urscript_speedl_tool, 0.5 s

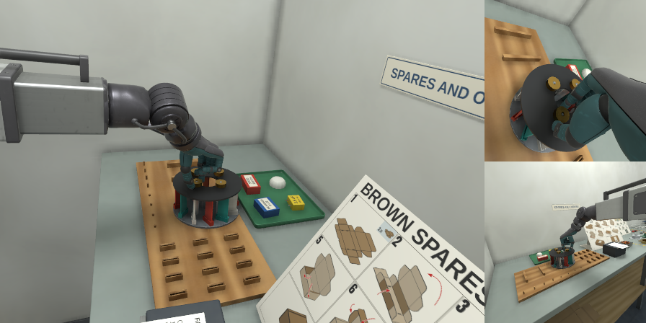R -72 376 658, 0 100 0, 53 0 85, 7, tips 15 29 122, 15 65 123, 6 36 86, -9 31 78, -18 32 70. Base. Camera 1335, 4 43 90, 100 -9 0

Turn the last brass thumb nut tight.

speedl(in_tool([-0.001, 0.000, -0.001, 0.02, 0.00, 2.02]), a=5)
rq_move(255)
set_thumb([0.001, 0.010, -0.002])
set_index([0.002, -0.014, -0.004])
set_middle([0.001, -0.004, -0.012])
set_ring([0.002, -0.002, -0.008])
set_little([0.003, -0.004, -0.015])
set_base([0.000, 0.000, 0.000])
